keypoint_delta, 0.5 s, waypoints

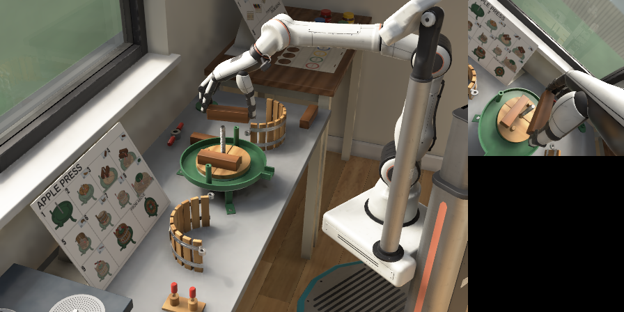R -17 885 1576, -3 100 0, -97 -3 23, 127, tips 21 -5 177, 30 144 178, 6 142 178, -18 139 172, -39 137 151. Base. Camera 1148, 0 56 83, 100 0 0

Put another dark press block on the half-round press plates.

R497607517480501492520501520t500514502i500492502m500494500r500500500l500502499 B500500500
